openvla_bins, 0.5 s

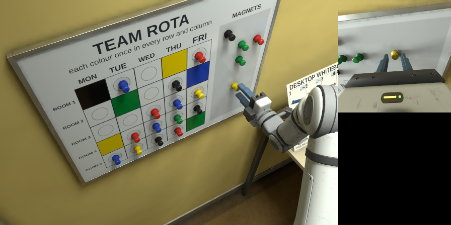R 248 -73 1042, -45 -68 58, 3 63 77, 35. Camera 1880, -4 -63 -78

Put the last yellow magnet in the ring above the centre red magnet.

126 124 131 128 128 128 0
